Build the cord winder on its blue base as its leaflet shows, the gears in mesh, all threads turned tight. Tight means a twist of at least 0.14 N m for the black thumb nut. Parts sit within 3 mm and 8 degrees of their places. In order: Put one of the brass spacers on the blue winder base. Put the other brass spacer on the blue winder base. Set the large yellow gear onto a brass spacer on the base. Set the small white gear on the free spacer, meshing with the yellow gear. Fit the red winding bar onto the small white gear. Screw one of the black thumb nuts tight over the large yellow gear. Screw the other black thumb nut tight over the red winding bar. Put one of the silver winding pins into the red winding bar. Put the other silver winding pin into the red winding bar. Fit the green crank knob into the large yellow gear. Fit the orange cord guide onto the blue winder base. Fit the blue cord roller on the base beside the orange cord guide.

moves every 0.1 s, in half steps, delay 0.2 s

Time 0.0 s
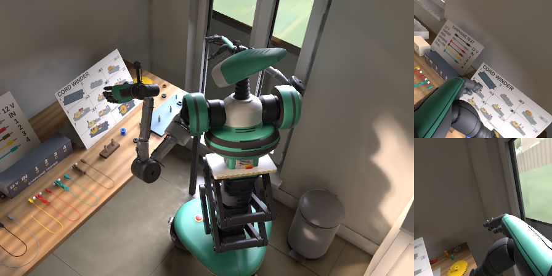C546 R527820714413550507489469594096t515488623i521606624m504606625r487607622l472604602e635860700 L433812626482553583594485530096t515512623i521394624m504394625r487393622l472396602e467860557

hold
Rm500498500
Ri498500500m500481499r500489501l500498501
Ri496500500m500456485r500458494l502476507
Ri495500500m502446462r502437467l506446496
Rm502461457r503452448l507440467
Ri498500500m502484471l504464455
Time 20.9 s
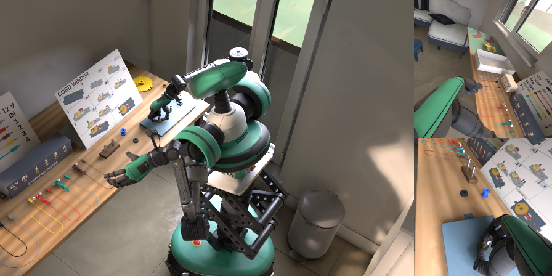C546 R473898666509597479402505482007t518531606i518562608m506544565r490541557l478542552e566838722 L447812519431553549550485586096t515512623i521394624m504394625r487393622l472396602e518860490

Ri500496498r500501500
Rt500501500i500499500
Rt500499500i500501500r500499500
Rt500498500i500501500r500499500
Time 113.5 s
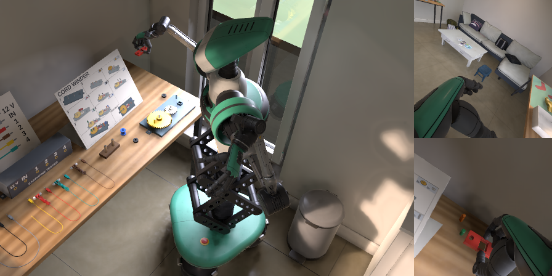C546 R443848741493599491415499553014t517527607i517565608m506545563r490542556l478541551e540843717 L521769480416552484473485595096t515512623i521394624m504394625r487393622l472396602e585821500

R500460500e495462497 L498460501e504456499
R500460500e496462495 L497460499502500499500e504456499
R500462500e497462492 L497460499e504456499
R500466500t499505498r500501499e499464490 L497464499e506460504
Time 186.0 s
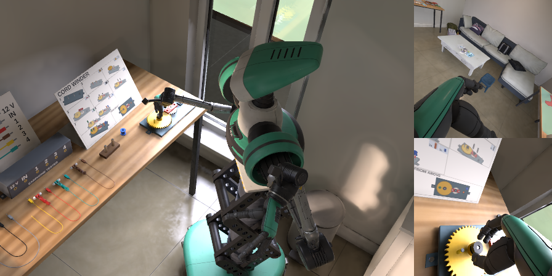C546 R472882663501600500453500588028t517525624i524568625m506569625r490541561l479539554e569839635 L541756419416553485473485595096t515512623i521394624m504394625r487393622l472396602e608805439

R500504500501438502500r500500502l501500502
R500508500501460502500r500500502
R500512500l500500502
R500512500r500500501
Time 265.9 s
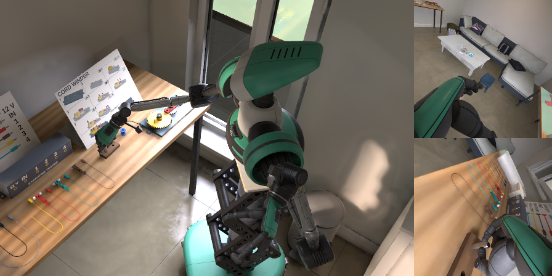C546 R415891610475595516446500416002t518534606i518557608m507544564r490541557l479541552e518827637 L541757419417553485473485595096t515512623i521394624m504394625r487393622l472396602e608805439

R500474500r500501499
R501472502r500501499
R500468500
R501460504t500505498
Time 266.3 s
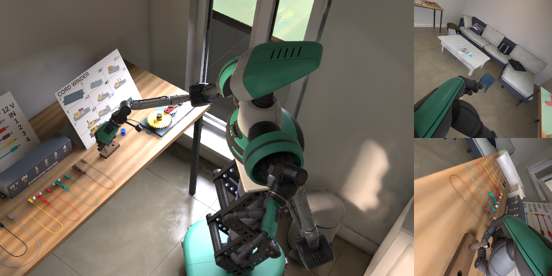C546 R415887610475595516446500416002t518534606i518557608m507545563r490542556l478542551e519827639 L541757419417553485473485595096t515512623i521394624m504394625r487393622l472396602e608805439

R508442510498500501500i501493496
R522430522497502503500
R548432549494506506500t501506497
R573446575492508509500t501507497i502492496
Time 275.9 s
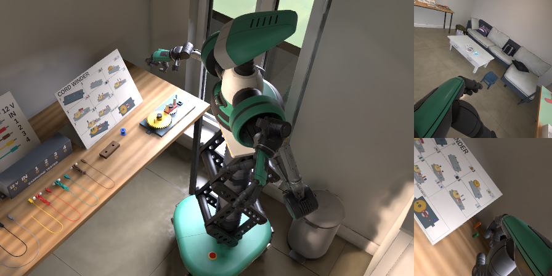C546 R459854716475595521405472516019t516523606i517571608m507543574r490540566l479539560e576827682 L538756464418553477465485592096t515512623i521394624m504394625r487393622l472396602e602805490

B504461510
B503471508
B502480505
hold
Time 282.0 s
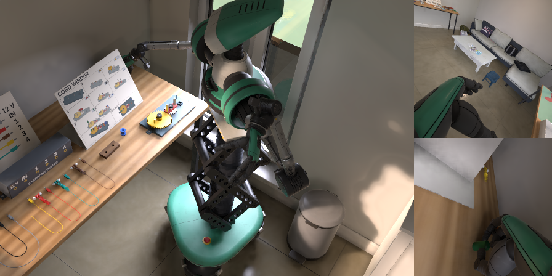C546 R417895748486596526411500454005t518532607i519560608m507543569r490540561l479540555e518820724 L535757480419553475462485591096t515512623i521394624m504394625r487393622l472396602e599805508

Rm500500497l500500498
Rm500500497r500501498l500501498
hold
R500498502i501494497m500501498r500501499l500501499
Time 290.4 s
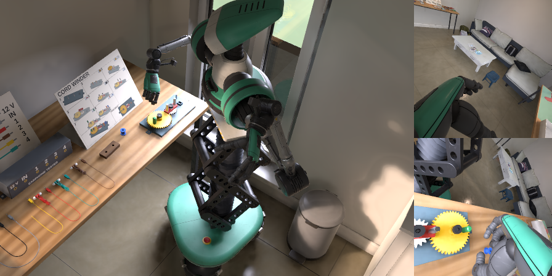C546 R460865674477597504520508402017t517525606i517569608m507543574r490540566l479539560e537805733 L535757480419553475462485591096t515512623i521394624m504394625r487393622l472396602e599805508

R464508634502548502500e534534475
R468512633499548504500
R473518626497544505500
R474518615495540507500
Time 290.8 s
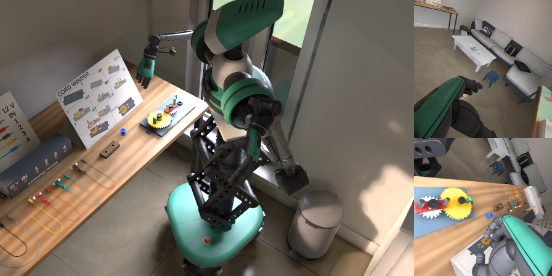C546 R451865703480597513484510402017t517525606i517569608m507543574r490540566l479539560e544810730 L535757480419553475462485591096t515512623i521394624m504394625r487393622l472396602e599805508

R476520603493538507500
R477520597494538509500
R474522593494538509500
R468522592494540509500
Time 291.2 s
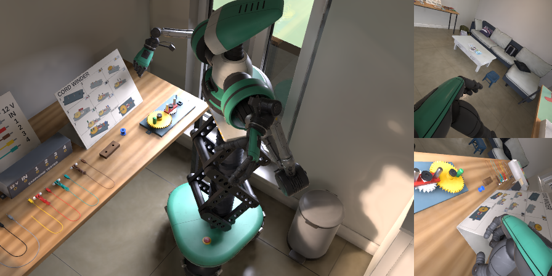C546 R445868724479597514458504409017t517525606i517569608m507543574r490540566l479539560e544814727 L535757480419553475462485591096t515512623i521394624m504394625r487393622l472396602e599805508

R450524594492548510500
R431526592493554514500e453516497
R407524574497556515500
R388520551503556516500
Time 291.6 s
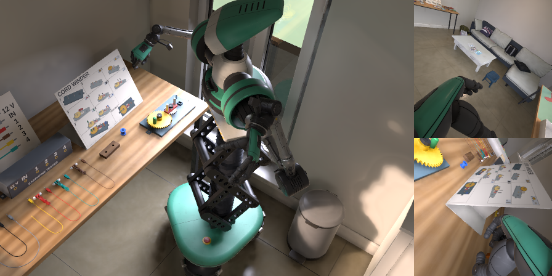C546 R437872740478596514435496424017t517525606i517569608m507543574r490540566l479539560e537817726 L535757480419553475462485591096t515512623i521394624m504394625r487393622l472396602e599805508

R372516522507550515500
R370516502511540514500
R390522490512520508500
R420530486510502500500
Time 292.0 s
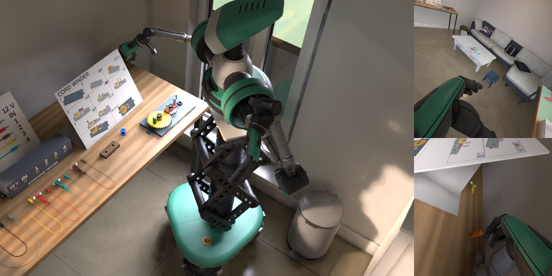C546 R411876749476594526412490454017t517525606i517569608m507543574r490540566l479539560e521820725 L535757480419553475462485591096t515512623i521394624m504394625r487393622l472396602e599805508

R455534489507494496500
R482532493
R500522498
hold
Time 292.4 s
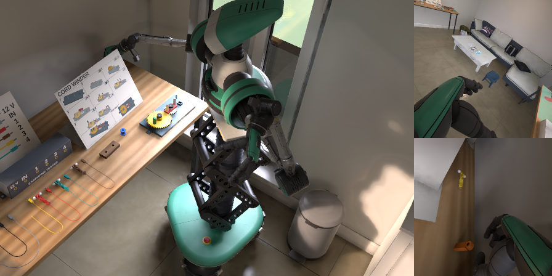C546 R400882748477592531411493454017t517525606i517569608m507543574r490540566l479539560e509820721 L535757480419553475462485591096t515512623i521394624m504394625r487393622l472396602e599805508

hold
hold
hold
hold
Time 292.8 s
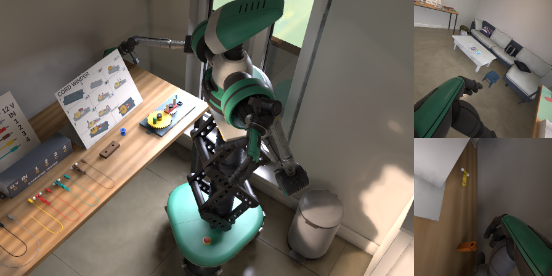C546 R400883748476592531412493454017t517525606i517569608m507543574r490540566l479539560e509821721 L535757480419553475462485591096t515512623i521394624m504394625r487393622l472396602e599805508

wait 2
R498508500500502500500
R498518500
R498528500500502500500
R500530500500502500500
R500528500
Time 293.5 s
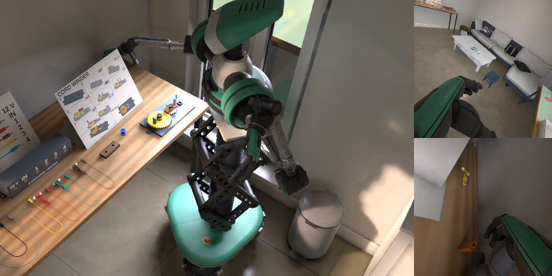C546 R400886748477592531411493455017t517525606i517569608m507543574r490540566l479539560e508822720 L535757480419553475462485591096t515512623i521394624m504394625r487393622l472396602e599805508

R500524500
R500522500
R500518500
R500512500
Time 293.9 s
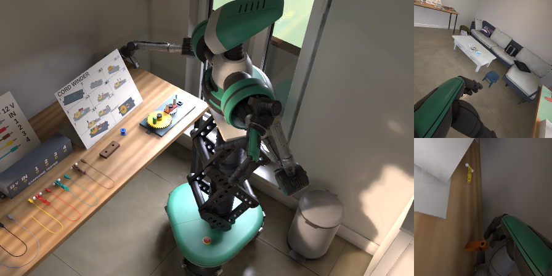C546 R400890748477592531411492455017t517525606i517569608m507543574r490540566l479539560e506823717 L535757480419553475462485591096t515512623i521394624m504394625r487393622l472396602e599805508

Rm499500502
Rm499500503
hold
Rm500500504
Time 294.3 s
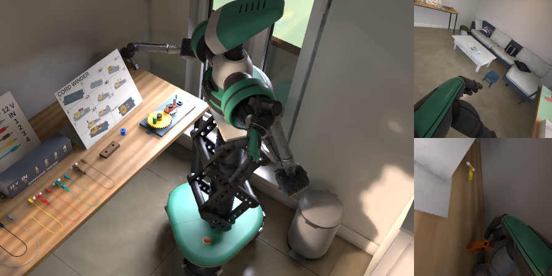C546 R399891748476592531411492456017t517525606i517569608m506543572r490540566l479539560e505823717 L535757480419553475462485591096t515512623i521394624m504394625r487393622l472396602e599805508

Rt501505500i501495500m500500503
hold
Ri500495500
Rt500502500i500495500m500501502
Ri501495500
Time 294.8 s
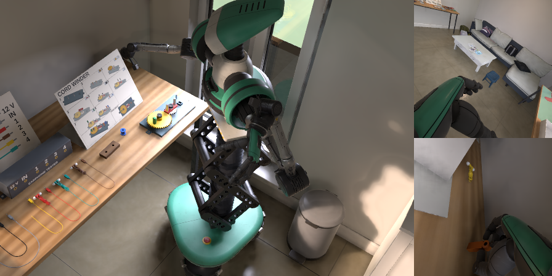C546 R399891748476592531411492456009t518529606i518564608m506543572r490540566l479539560e505823717 L536757480419553475462485591096t515512623i521394624m504394625r487393622l472396602e599805508

Rt500502500i501495500
Rt500503500i501495500
Rt500501500i500497500
Rt500502499i500497498m500500502l500500499
Rt501506497i501494496m500500499r500500497l500500497
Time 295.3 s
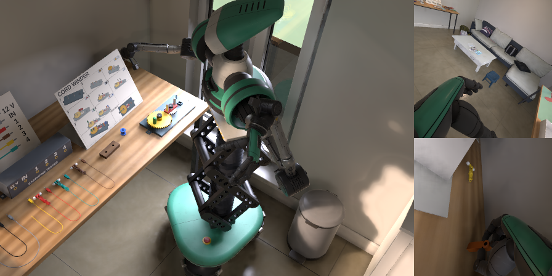C546 R399891748476592531411492456005t518531607i519559609m506544572r490540566l479539560e505823717 L536757480419553475462485591096t515512623i521394624m504394625r487393622l472396602e599805508

Rt501508496i502491494m500500497l501500497
Rr500500497
Rm500500497r500500497l501501498
Ri501491495m500500497l500500498
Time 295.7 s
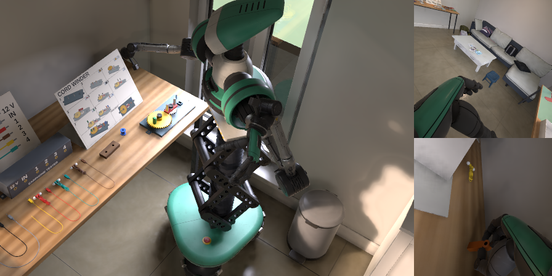C546 R399892748476592531411492456004t518533606i519559608m506544569r490540563l479539557e505823717 L535757480419553475462485591096t515512623i521394624m504394625r487393622l472396602e599805508

Rm501500497r500500497l500500498
Rm501500497r500500497l500500498
hold
Rm500501498r500501498l500501498
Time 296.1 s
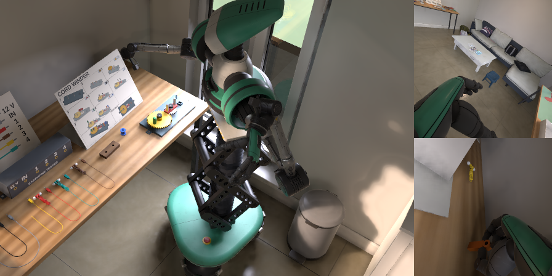C546 R400892748476592531411492456004t518533606i518560608m507544565r490540559l479540554e505823717 L535757480419553475462485591096t515512623i521394624m504394625r487393622l472396602e599805508

hold
R502504500
R502498500m500500499r499501499l500501498
R502488500
R500476500
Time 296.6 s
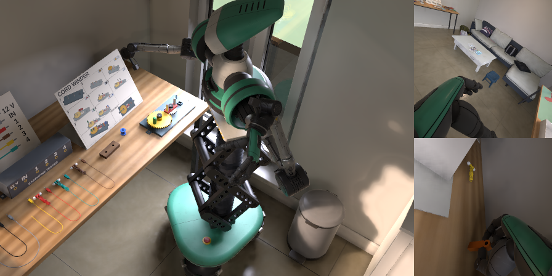C546 R400892748477592531411492455005t518533606i518560608m507545563r490541557l478541552e506823717 L535757480419553475462485591096t515512623i521394624m504394625r487393622l472396602e599805508

R497464505500500498500t499504498i501493497r500502499
R495450524495498497500t499501499i501496498
R496440540491492496500
R514436548489478496500t500502498i501495497l500500501
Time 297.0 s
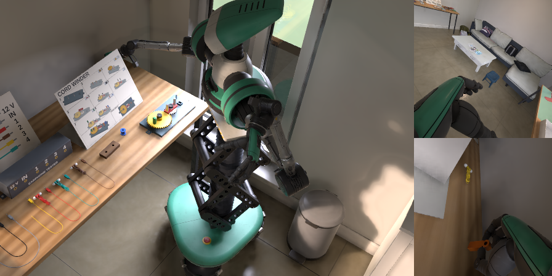C546 R399884751478593529411493455005t518533606i518560608m507545563r490543556l478542551e506821720 L535757480419553475462485591096t515512623i521394624m504394625r487393622l472396602e599805508

R537436541489462496500t500501499i501495498
R562428514491450496500t500502498
R580424482493444493500t500503498i501494497
R595430456496440491500t500504498i501493497
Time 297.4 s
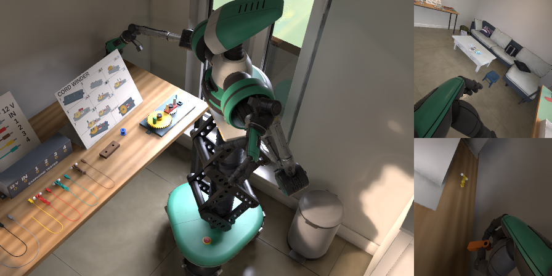C546 R407870756474595516426492433005t518533606i519559608m507545563r490543556l478542551e506814725 L535757480419553475462485591096t515512623i521394624m504394625r487393622l472396602e599805508

R601442445498438490500t500505497i501492496l501500500
R604458438496438491500t500506497
R605474432496438491500t500507496i502491495
R608490427494440491500
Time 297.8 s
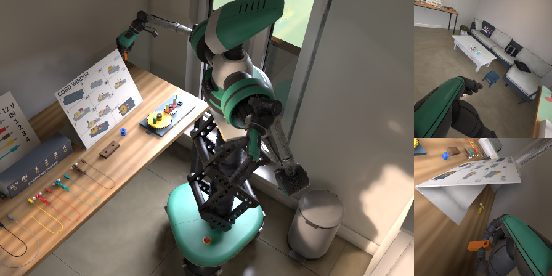C546 R425860746475597506455494411005t518532606i518559608m507545563r490543556l478542551e519812730 L535757480419553475462485591096t515512623i521394624m504394625r487393622l472396602e599805508

R609500425494440493500
R609510425493440497500
R609518423492440500500e559508490
R607528423492440500500
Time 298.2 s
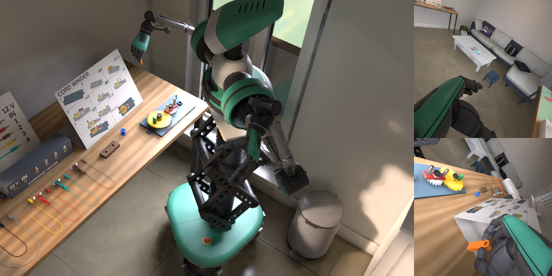C546 R449860730478597491500491400004t518533606i519559608m507545563r490543556l478542551e532814729 L535757480419553475462485591096t515512623i521394624m504394625r487393622l472396602e599805508

R607534423492440502500
R605538424493442504500
R605540424491442506500
R605544424491442508500
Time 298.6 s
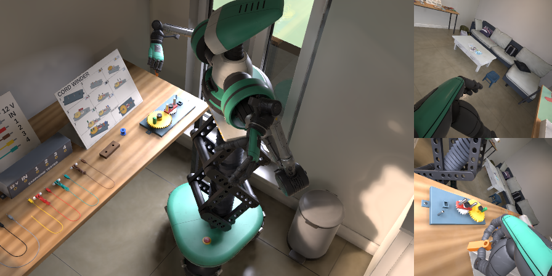C546 R468865717481596480535487407004t518533606i519559608m507545563r490543556l478542551e544816726 L535757480419553475462485591096t515512623i521394624m504394625r487393622l472396602e599805508

R601546424494442509500e558490482
R592546432496444511500
R578544441496450511500
R553538459498462509500
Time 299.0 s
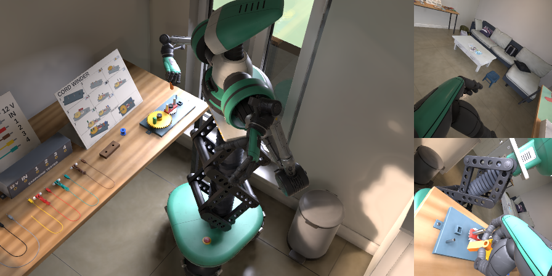C546 R490875701485593467572488431004t518533606i519559608m507545563r490543556l478542551e556814722 L535757480419553475462485591096t515512623i521394624m504394625r487393622l472396602e599805508

R530530478501476506500
R513526491502488502500
R505524497t500504497i501494497
R500516500500498500500t500501498i500496498
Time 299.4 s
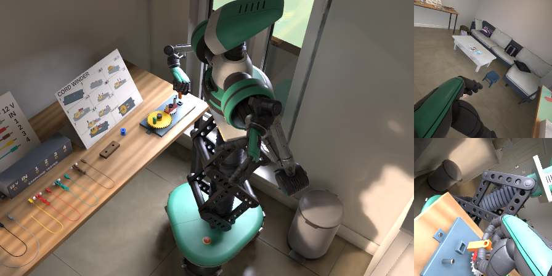C546 R496881697486593465581490443004t518533606i519559608m507545563r490543556l478542551e559813721 L535757480419553475462485591096t515512623i521394624m504394625r487393622l472396602e599805508

hold
hold
Rm500500501
hold
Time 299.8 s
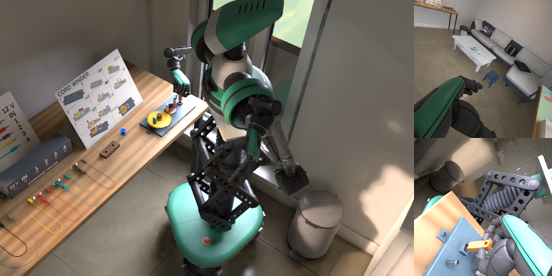C546 R496883697487593465582490444005t518532606i518559608m507545563r490543556l478542551e559814721 L535757480419553475462485591096t515512623i521394624m504394625r487393622l472396602e599805508

R500502498
R497506495502498502500
R496508493502496502500
R497510495502496502500
R500508498
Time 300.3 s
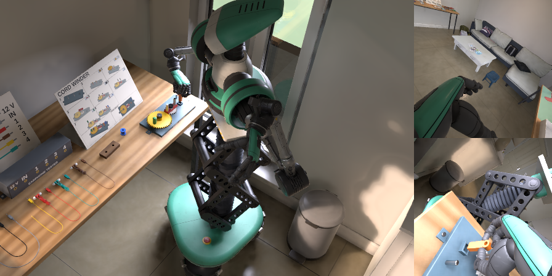C546 R496883696486593466582491444005t518532606i518559608m507545564r490543556l478542551e558814721 L535757480419553475462485591096t515512623i521394624m504394625r487393622l472396602e599805508

hold
hold
R500500500
hold
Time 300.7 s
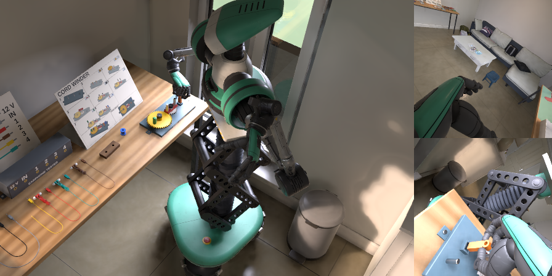C546 R496885696487593466583492445005t518532606i518559608m507545564r490543556l478542551e558815721 L535757480419553475462485591096t515512623i521394624m504394625r487393622l472396602e599805508

hold
R500502500
R500506502498498498500
R500508502
R498508502
R500510500
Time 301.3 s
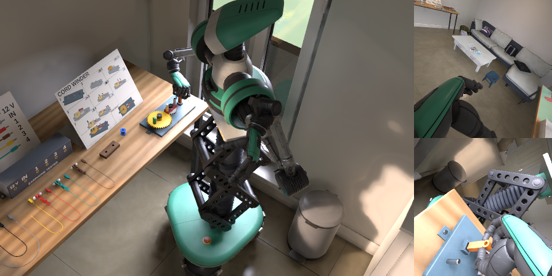C546 R496886696487593465584491446005t518532606i518559608m507545564r490543556l478542551e557815721 L535757480419553475462485591096t515512623i521394624m504394625r487393622l472396602e599805508

R500510500
R500512500
R500510500
R500506500
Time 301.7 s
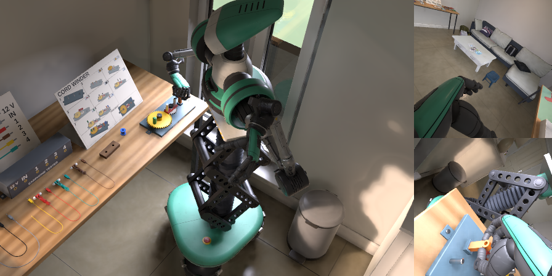C546 R496888696488593465584491446005t518532606i518559608m507545564r490543556l478542551e556816721 L535757480419553475462485591096t515512623i521394624m504394625r487393622l472396602e599805508

R500502500
Rt499503499i501495498
Rt499504498i501494497m500500499
Rt499505498i501493497
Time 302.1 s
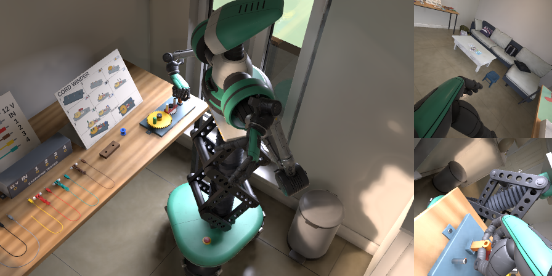C546 R496889696487593465584491446005t518532606i518559608m507545564r490543556l478542551e556816721 L535757480419553475462485591096t515512623i521394624m504394625r487393622l472396602e599805508

Rt500502499i501496498
Rt500499500i500499500m500500501
Ri500501500
Rt500498501i500502500
Rt500497501i500503500
Rt500496502i500503500
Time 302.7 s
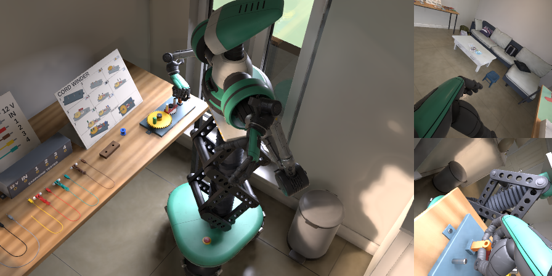C546 R496889696488593465584491446007t518531606i518561608m507545564r490543556l478542551e556816721 L535757480419553475462485591096t515512623i521394624m504394625r487393622l472396602e599805508

Rt500492501i499509500m500499504r500498503l500498502
Rt499491500i498511500m500499507r500497504l501498503
Rm500499507r500500505l500498505
Rt499498499m500500502r500499504
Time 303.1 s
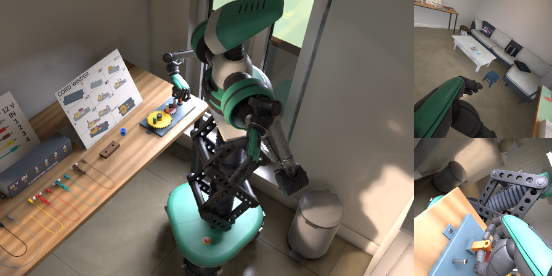C546 R496889696488593465584491446016t517524608i518568608m507544566r490542558l478540552e556816721 L535757480419553475462485591096t515512623i521394624m504394625r487393622l472396602e599805508

Rt500500499m499500503r500500502l500500502
Rm499500504r500500502l501500502
Rm499500505r500500502
Rm500501505r500500502l500500502
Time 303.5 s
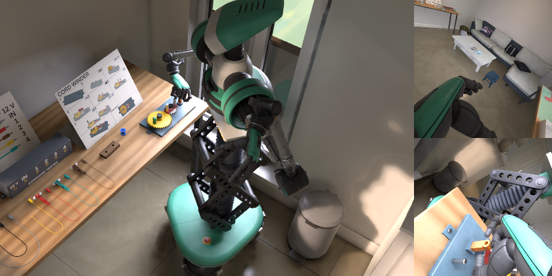C546 R496889696487593465584491446023t517521607i516574608m506543570r490541562l478539557e556816721 L535757480419553475462485591096t515512623i521394624m504394625r487393622l472396602e599805508

R500496500m500501506r500500502l500500502
R500488500m500501507
R500478498m500501506
R502466498m500501501r500499501
